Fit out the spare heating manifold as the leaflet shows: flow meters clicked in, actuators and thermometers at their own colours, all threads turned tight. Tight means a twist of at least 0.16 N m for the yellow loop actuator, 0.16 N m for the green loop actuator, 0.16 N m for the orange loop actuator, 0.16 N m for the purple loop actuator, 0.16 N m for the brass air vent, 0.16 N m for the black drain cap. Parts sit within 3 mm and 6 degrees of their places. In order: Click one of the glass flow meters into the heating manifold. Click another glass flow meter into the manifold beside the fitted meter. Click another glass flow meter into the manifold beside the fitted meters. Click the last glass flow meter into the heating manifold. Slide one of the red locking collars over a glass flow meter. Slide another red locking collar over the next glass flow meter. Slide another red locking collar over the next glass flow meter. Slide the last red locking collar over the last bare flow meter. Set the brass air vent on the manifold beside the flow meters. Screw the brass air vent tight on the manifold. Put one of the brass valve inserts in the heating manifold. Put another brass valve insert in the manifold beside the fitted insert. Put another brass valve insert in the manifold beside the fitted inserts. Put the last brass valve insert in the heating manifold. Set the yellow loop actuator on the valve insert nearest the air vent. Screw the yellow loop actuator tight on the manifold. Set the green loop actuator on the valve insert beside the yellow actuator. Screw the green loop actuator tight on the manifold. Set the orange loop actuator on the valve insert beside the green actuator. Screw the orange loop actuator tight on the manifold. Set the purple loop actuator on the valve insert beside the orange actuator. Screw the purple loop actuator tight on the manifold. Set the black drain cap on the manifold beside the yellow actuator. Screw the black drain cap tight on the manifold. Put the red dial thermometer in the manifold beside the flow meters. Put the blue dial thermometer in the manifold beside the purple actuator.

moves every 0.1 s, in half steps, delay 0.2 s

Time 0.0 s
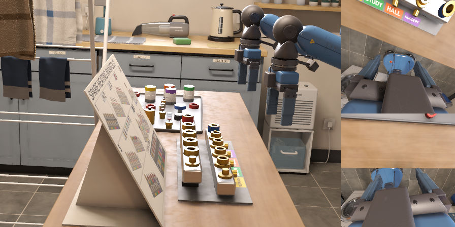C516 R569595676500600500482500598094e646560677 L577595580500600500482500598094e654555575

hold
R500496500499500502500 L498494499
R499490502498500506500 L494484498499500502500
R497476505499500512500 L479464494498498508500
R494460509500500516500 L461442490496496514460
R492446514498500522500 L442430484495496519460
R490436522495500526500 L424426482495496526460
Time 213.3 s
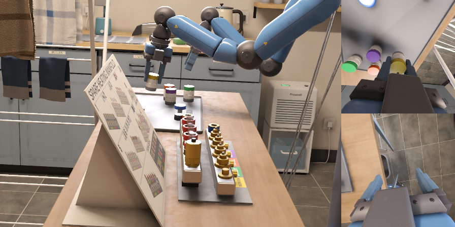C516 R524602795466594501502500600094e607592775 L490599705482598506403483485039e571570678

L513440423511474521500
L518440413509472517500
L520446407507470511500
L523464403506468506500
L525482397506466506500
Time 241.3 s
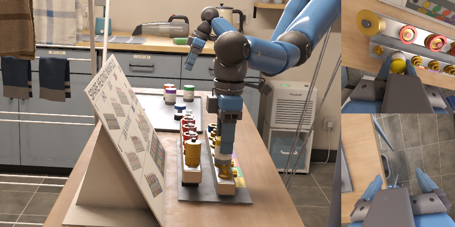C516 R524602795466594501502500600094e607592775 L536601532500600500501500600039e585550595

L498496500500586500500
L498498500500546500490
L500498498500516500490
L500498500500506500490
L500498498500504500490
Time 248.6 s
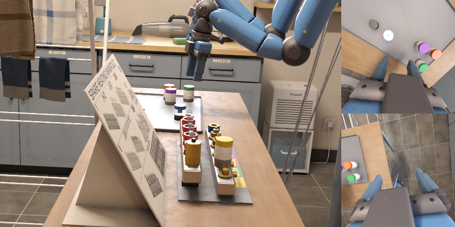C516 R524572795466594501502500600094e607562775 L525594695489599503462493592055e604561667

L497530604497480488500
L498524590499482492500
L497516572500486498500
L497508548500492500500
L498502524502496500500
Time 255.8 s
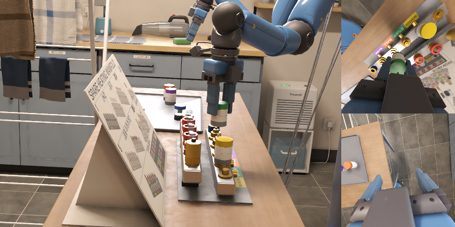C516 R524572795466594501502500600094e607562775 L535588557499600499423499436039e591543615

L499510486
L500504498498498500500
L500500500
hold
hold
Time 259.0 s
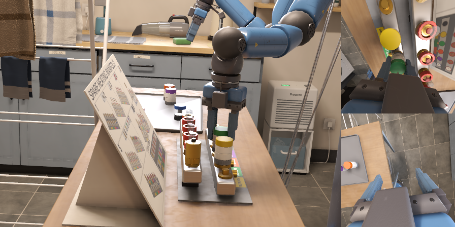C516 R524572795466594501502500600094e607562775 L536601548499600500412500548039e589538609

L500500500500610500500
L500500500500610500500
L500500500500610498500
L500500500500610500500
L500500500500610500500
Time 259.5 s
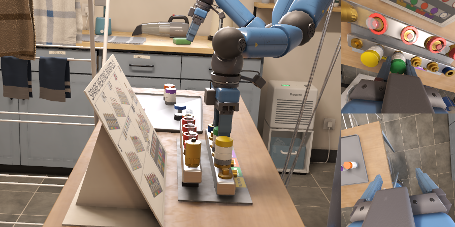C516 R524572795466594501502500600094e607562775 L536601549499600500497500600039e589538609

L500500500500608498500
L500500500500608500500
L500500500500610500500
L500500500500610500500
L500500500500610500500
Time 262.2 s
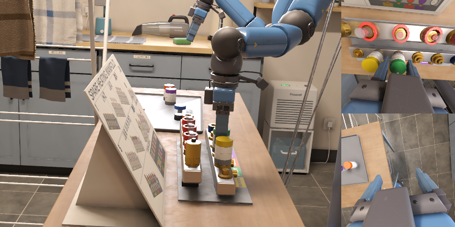C516 R524572795466594501502500600094e607562775 L536601548500600500501500600049e589537608

L500500500498390500500
L500500500498390500500
L500498500500390500500
L500498500500392500500
L502500500500392500500
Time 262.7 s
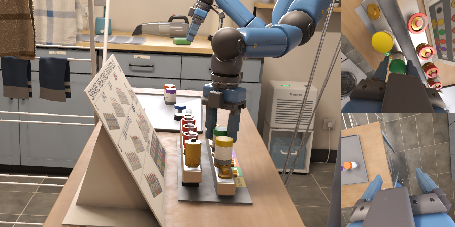C516 R524572795466594501502500600094e607562775 L536601548500600500414500551049e589538609

L502500502500390500500
L500500500500390500500
L500500500498392502500
L500498500498390502500
L500498500500390500500
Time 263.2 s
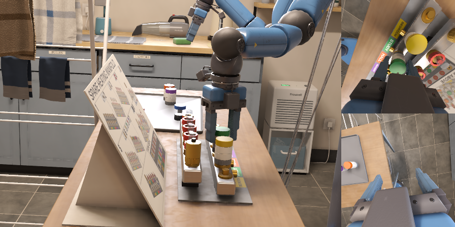C516 R524572795466594501502500600094e607562775 L536601549500600500412500452049e588537608

L500498500500392500500
L500500500500400500500
L500500500500436500500
hold
hold
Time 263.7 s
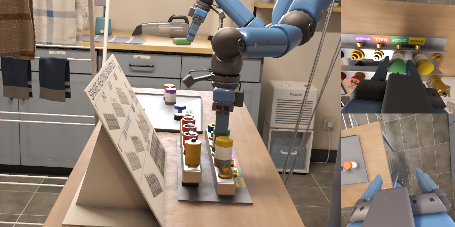C516 R524572795466594501502500600094e607562775 L536601549500600500495500400049e589537609

L502500500500500500460
L502500500500500500460
L500500500500500500460
hold
L500498500500500500460
L500498500500500500490
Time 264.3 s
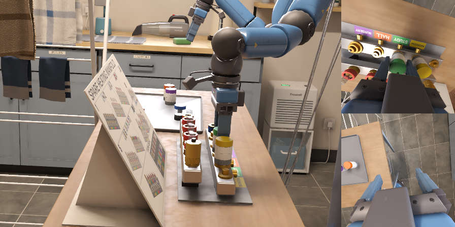C516 R524572795466594501502500600094e607562775 L536601548500600500505500400040e589537608

L500498500500508500490
L500498500500548500490
L500498500500588500500
L500498500500604500500
L500498500500608500500
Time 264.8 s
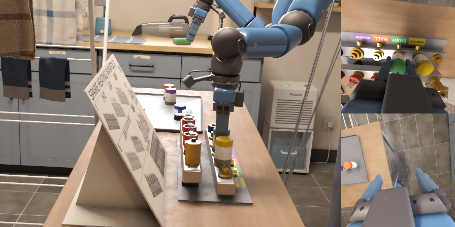C516 R524572795466594501502500600094e607562775 L536601549500600500480500402039e589537609

L500498500500610500500
L500498500500610500500
L500498500500610500500
L500498500500608500500
L500498500502608500500
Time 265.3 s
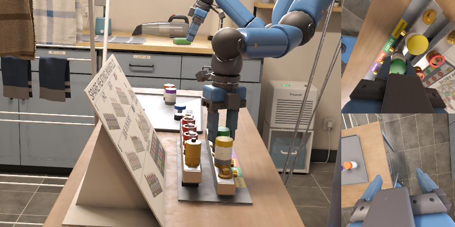C516 R524572795466594501502500600094e607562775 L536601549500600500406500467039e589538609

L500498500500610500500
L500498500500610500500
L500498500500610498500
L500498500500608498500
L500498500500608498500
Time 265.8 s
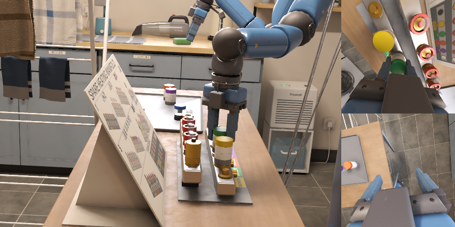C516 R524572795466594501502500600094e607562775 L536601549499600500424500565039e589538609

L500498500500610498500
L500498500500610498500
L500496500500610498500
L500496500500610498500
L500496500500608498500
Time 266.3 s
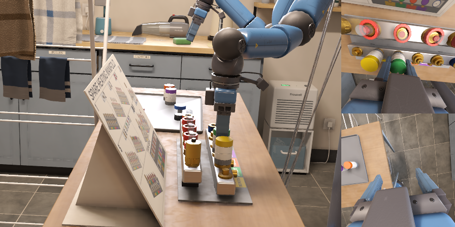C516 R524572795466594501502500600094e607562775 L536601549499600500517500598039e589538609

L500496500500608498500
L500496500500610500500
L500496500500610500500
L500496500500610500500
L500496500500602500500
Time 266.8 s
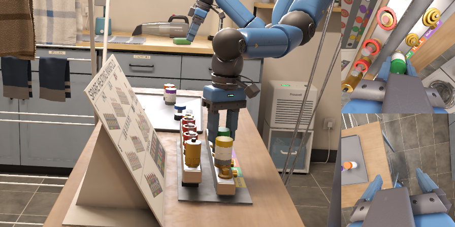C516 R524572795466594501502500600094e607562775 L536601548500600500594500535039e589538609

L500496500500562500500
L500496500500522500500
hold
hold
L500496500500500500510
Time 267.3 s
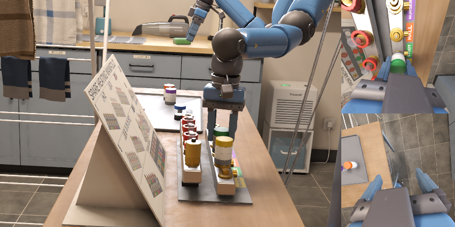C516 R524572795466594501502500600094e607562775 L536601548500600500597500476039e589537608

hold
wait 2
L502500502500492500500
L502502502500452500500
L502502502500412500500
L500500500500396500500
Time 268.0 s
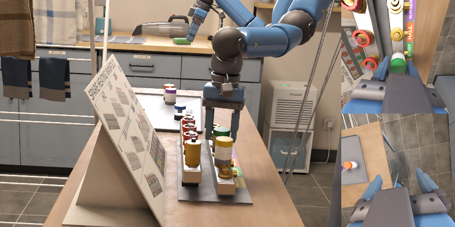C516 R524572795466594501502500600094e607562775 L536601548499600500598501478049e589537608

L500498500500392498500
L500498500500390498500
L500500500500390500500
L500500500500390500500
L502500500500390500500
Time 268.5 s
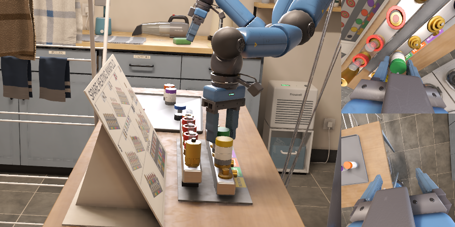C516 R524572795466594501502500600094e607562775 L536601548500600500575500567049e589537608

L502500500498392500500
L502500502500392500500
L500498502500390500500
L500498500500390500500
L500498500500392500500
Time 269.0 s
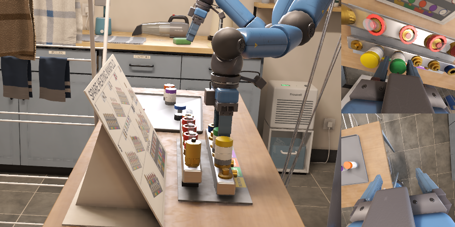C516 R524572795466594501502500600094e607562775 L536601549500600500481500598049e589538609

L500500498500392500500
L500500498500390500500
L500500500500390500500
L500500502500392500500
L500498502498392500500
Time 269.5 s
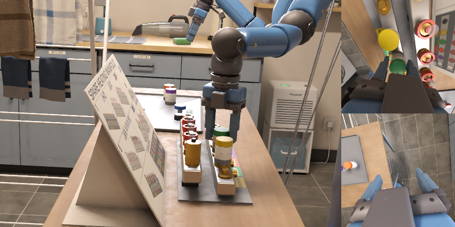C516 R524572795466594501502500600094e607562775 L536601548500600500405500532049e589537608

L500498500498390500500
L500500500500390500500
L500500500500392500500
L502500500500392500500
L502500500500390500500
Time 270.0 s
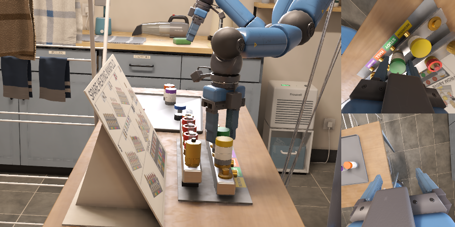C516 R524572795466594501502500600094e607562775 L536601549500600500424500435049e589537608

L500498500498398500500
L500498500498438500500
L500500500500478500500
hold
L500498500500500502460
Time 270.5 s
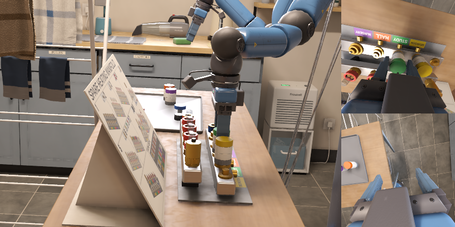C516 R524572795466594501502500600094e607562775 L536601549500600500503500400049e589537609

L502500500500500500460
L502500500500502500460
L500498500500502500460
L500498500500508500500
L500498500500546500500
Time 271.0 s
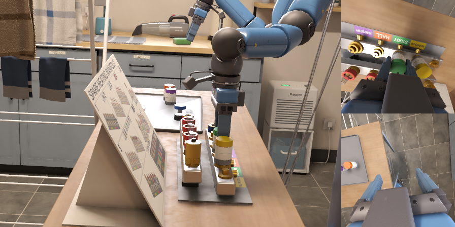C516 R524572795466594501502500600094e607562775 L536601549500600500505500400039e589538609

L500498500500586500500
L500498500500604500500
L500498500500610500500
L500498500500610500500
L500498500500610500500
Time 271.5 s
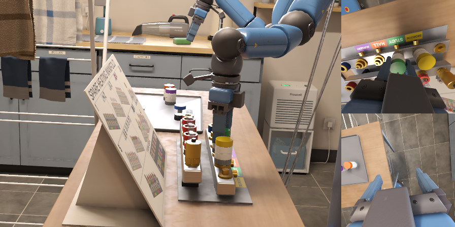C516 R524572795466594501502500600094e607562775 L536601548500600500452500412039e589538609

L500498500500610500500
L500498500502610500500
L500498500502608500500
L500498500500608500500
L500498500500610500500
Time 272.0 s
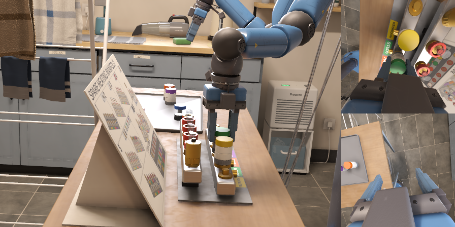C516 R524572795466594501502500600094e607562775 L536601548500600500400500498039e589538609

L500498500500610498500
L500498500500608498500
L500496500500608498500
L500496500500610498500
L500496500500610498500
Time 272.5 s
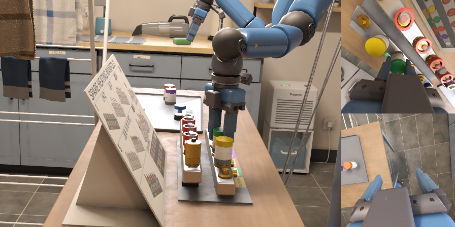C516 R524572795466594501502500600094e607562775 L536601548499600500447500585039e589538609

L500496500500610498500
L500496500500610498500
L500496500500610498500
L500496500500608498500
L500496500500608498500
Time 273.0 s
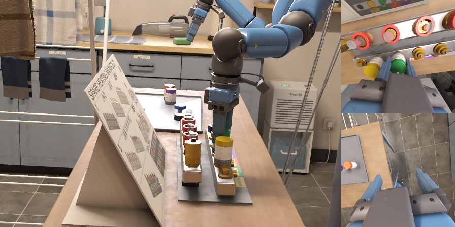C516 R524572795466594501502500600094e607562775 L536601549499600500547500588039e589538609

L500496500500610500500
L500496500500610500500
L500496500500602500500
L500496500498564500500
hold
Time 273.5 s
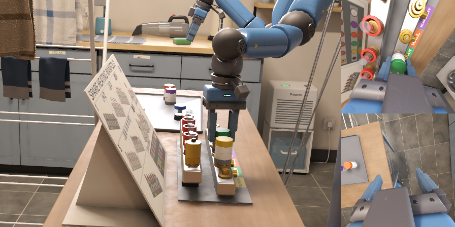C516 R524572795466594501502500600094e607562775 L536601549500600500600500504039e589538609

hold
hold
L500496500500500500510
hold
hold
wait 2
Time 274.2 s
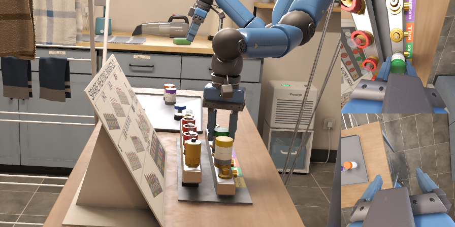C516 R524572795466594501502500600094e607562775 L536601549500600500597500476039e589538609

hold
L502500500500476500500
L500500500500434500500
L500500500500404500500
L500500500500396500500
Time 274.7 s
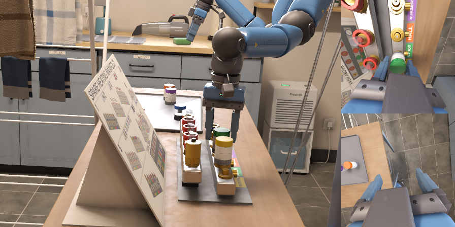C516 R524572795466594501502500600094e607562775 L536601549499600500599501483049e589538609

L502500500500396498500
L502500500500394498500
L500498500500394500500
L500500502500396500500
L500500500500394500500
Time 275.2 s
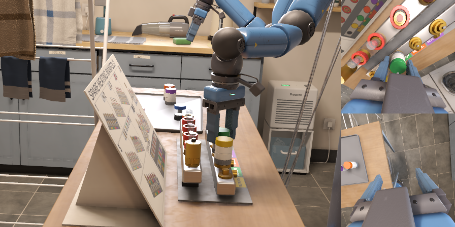C516 R524572795466594501502500600094e607562775 L536601548500600500570500571049e589537608

L500500500498394500500
L500498500498394500500
L502500502500396500500
L500498500500396500500
L500498500500394500500
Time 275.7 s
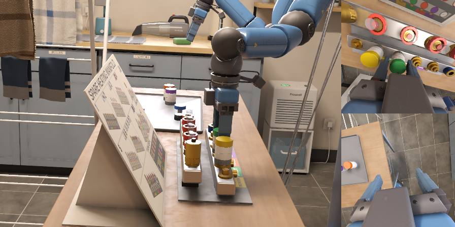C516 R524572795466594501502500600094e607562775 L536601549500600500477500597049e589538609

L500498500500394500500
L502500500500396500500
L500500500500396502500
L500500500500394502500
L500500500500394500500
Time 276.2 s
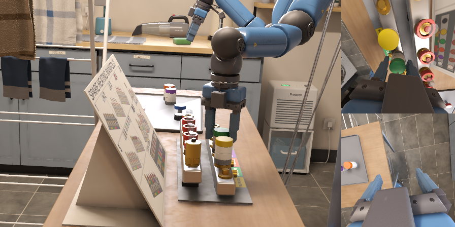C516 R524572795466594501502500600094e607562775 L536601549500600500406500534049e589537609

L500498500500396500500
L500498500500396500500
L502500500500394500500
L500500500500394500500
L500500500500394500500
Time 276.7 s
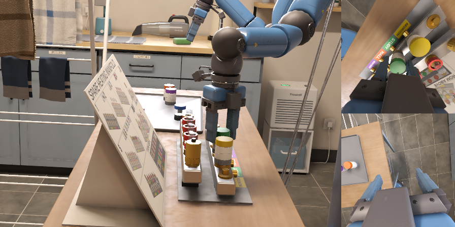C516 R524572795466594501502500600094e607562775 L536601549500600500421500439049e589537609

L500498500498396500500
L500500500498396500500
L500500500500394500500
L500498500500394500500
L502498500500420500500
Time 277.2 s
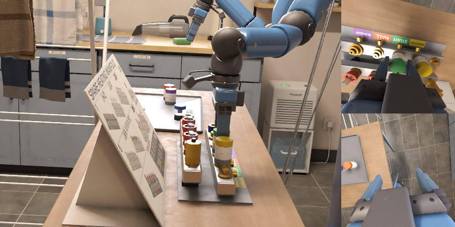C516 R524572795466594501502500600094e607562775 L536601549500600500509500400049e589538609

L502500500500462500500
L500500500
hold
L500498500500500500460
L500500500500500500460
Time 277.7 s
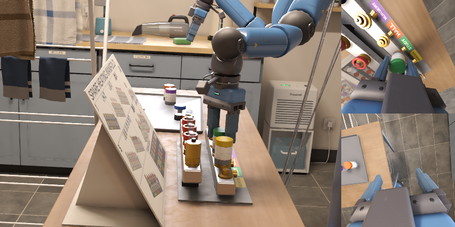C516 R524572795466594501502500600094e607562775 L536601548500600500562500422049e589537609

L500500500500500500460
hold
L502498500500502500460
L500498500500502500490
L500498500500524500490
L500498500500568500490
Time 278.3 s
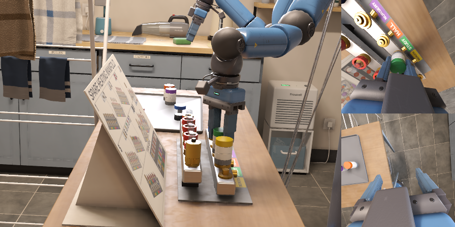C516 R524572795466594501502500600094e607562775 L536601548500600500562500421039e589537609

L500498500500600500500
L500498500500608500500
L500498500500608500500
L502498500500610500500
L502498500500610500500
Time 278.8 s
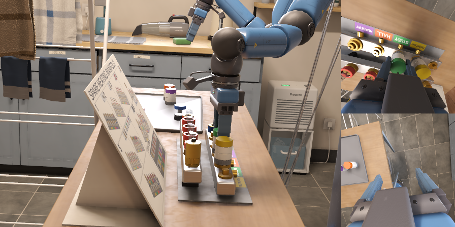C516 R524572795466594501502500600094e607562775 L536601549500600500501500400039e589537609

L500498500500610500500
L500498500500610500500
L500498500500610500500
L500498500500608498500
L500498498500608498500
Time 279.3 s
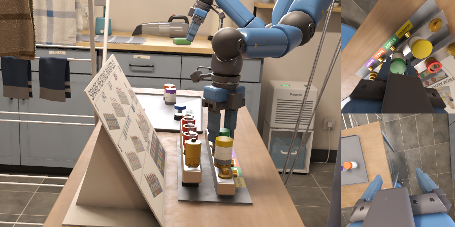C516 R524572795466594501502500600094e607562775 L536601549500600500414499449039e589538609

L500498498500610498500
L500498498500610498500
L500498498500610498500
L500498498500610498500
L500498500500608498500
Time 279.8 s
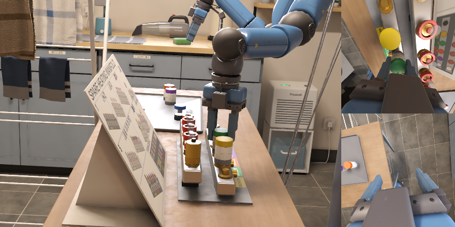C516 R524572795466594501502500600094e607562775 L536601549499600500412499548039e589538609

L500498500500608498500
L498498500500610498500
L498496500500610498500
L498496500500610500500
L500496500500610500500
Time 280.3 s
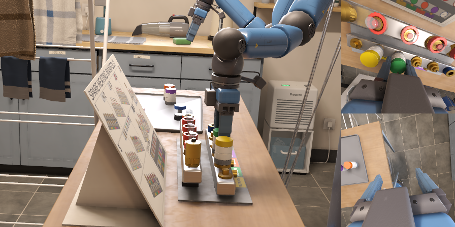C516 R524572795466594501502500600094e607562775 L536601549499600500497500600039e589538609

R500500502 L500496500500608500500
L498496500500610500500
L498496500500586500500
L500496500500544500500
L500498500500516500500
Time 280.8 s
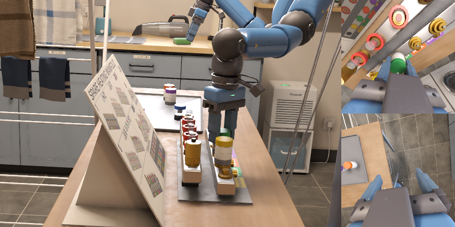C516 R524572795466594501502500600094e607562775 L536601549500600500584500555039e589538609

hold
hold
L500498500500510500513
hold
hold
hold
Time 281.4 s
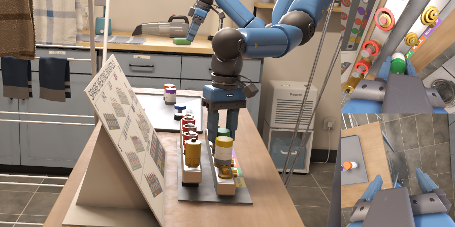C516 R524572795466594501502500600094e607562775 L536601549500600500591500540039e589538609

hold
hold
hold
hold
hold
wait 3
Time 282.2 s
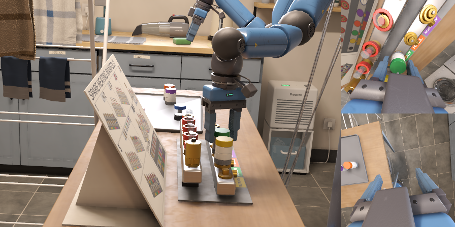C516 R524572795466594501502500600094e607562775 L536601549500600500593500537052e589538609

L500492502
L500482502
L500464504500498500500
L499450512500496500500
L496448532500490500500
L492458554500482500503
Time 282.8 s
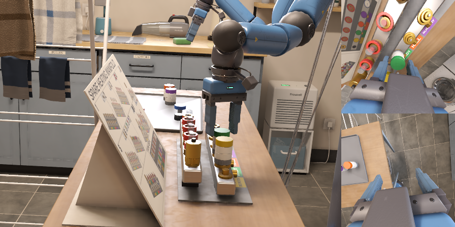C516 R524572795466594501502500600094e607562775 L536595549500600500592500538052e589538609

L487474577500472500500
L484490595500466500500
L481500603500464502500
L481502605498464504500
L481500607498464506500
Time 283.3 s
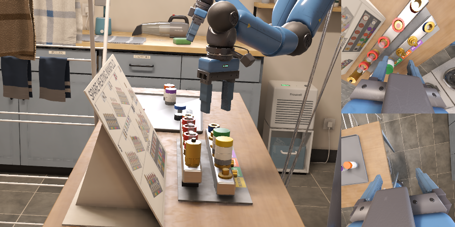C516 R524572795466594501502500600094e607562775 L533587568499600499581502558055e591546619

L481500605499464508500
L481502605501462508500
L479502605502462506500
L479500605504464504500
L481500607504464504500
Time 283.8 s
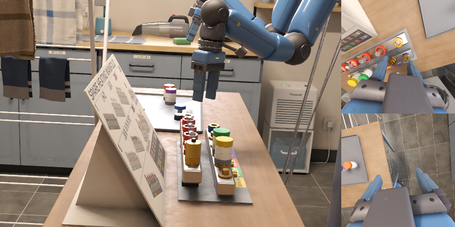C516 R524572795466594501502500600094e607562775 L527588597493600496556507583055e596555636

L481500607506464504500
L481500605506464504500
L481500605506464504500
L481500605508464505500
L483500605508464503500
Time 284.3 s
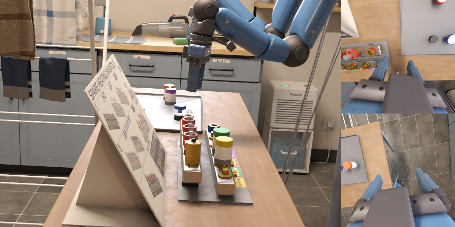C516 R524572795466594501502500600094e607562775 L522588627491600497524506597055e598559648

L483500605508464501500
L481500607508462499500
L481500607508462499500
L481502605506464498500
L483504605506464496500
